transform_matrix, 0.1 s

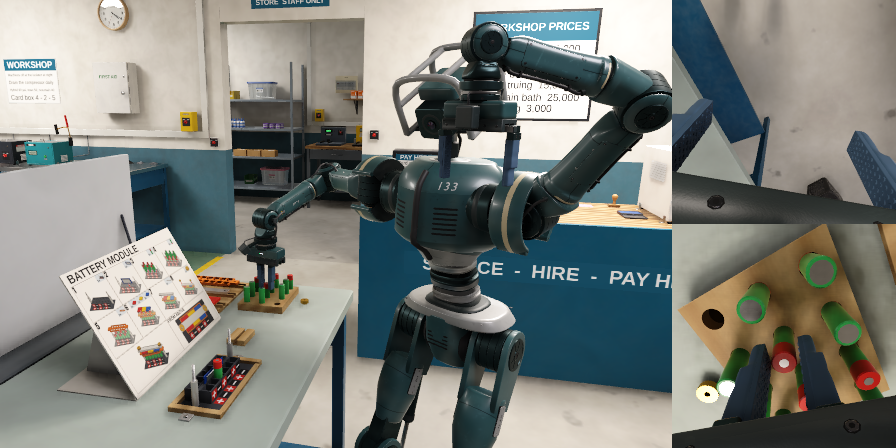R 231 -503 64, 0 -1 -100, 34 -94 1, 24. L 330 255 494, 0 0 -100, 0 100 0, 110. Base. Camera 1078 711 610, -67 -71 -23, -73 68 1
right matrix: 0.941 0.338 0.001 0.231 0.338 -0.941 -0.006 -0.503 -0.001 0.006 -1.000 0.064; gripper: 0.024
left matrix: -1.000 0.000 0.000 0.330 0.000 1.000 0.000 0.255 0.000 0.000 -1.000 0.494; gripper: 0.110
base: 0.000 0.000 0.000

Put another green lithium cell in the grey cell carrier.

right matrix: 0.941 0.338 0.002 0.231 0.338 -0.941 -0.006 -0.502 0.000 0.006 -1.000 0.064; gripper: 0.000
